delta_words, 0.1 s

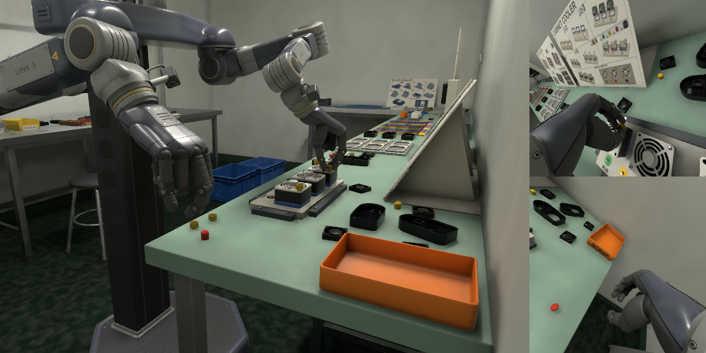R -113 169 483, 0 100 0, 88 0 -47, 23, tips 15 28 125, 23 66 126, 6 66 125, -10 40 66, -21 39 59. L 151 197 850, 0 100 0, -95 0 -30, 7, tips 15 -37 124, 24 -59 126, 6 -58 124, -10 -40 62, -21 -39 56. Base. Camera 267, 0 26 97, 100 0 0

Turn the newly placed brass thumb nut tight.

R right 0 close 1t500500500i500500500m500500500r500500500l500500500 L right 2 up 1 near 1 cw 23 close 7t501488496i498509497m500505498r500500497l500500499 B500500500
